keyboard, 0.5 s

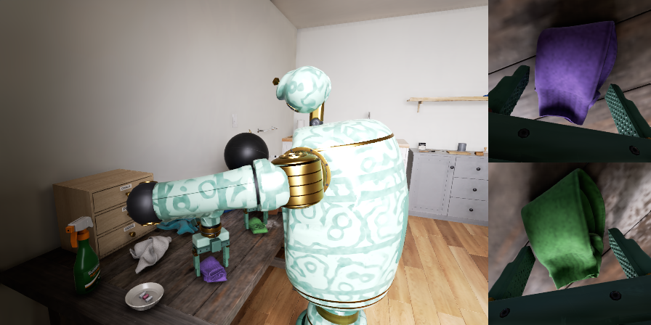R 56 511 1146, 2 100 0, 89 -2 46, 87. L -105 510 801, 1 100 1, 86 -1 51, 90. Base. Camera 539, 0 19 98, 100 0 0

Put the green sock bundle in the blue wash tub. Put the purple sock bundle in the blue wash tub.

R> d1 f14 L> d1 f15
